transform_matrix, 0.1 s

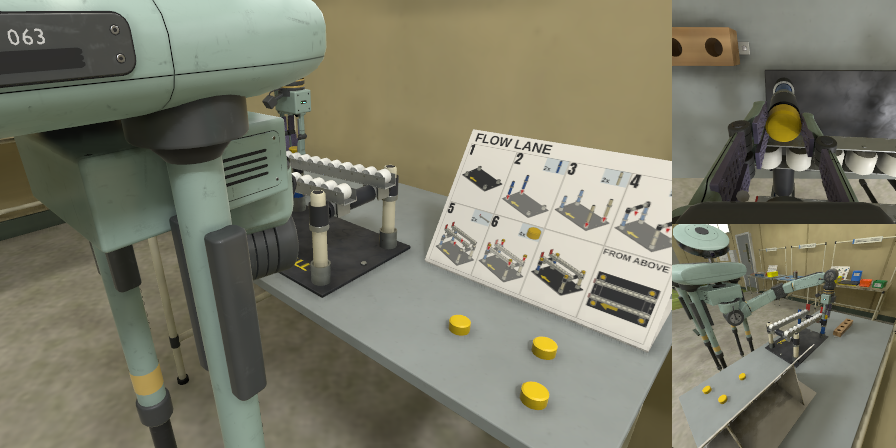R 676 412 184, 0 0 -100, -3 -100 0, 34. Base. Camera -71 -458 485, 65 63 -42, 69 -72 -2
matrix: 0.999 -0.033 -0.002 0.676 -0.033 -0.999 0.003 0.412 -0.002 -0.003 -1.000 0.184; gripper: 0.034
base: 0.000 0.000 0.000

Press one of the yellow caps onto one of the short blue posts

matrix: 0.999 -0.033 0.000 0.677 -0.033 -0.999 0.004 0.411 0.000 -0.004 -1.000 0.181; gripper: 0.056
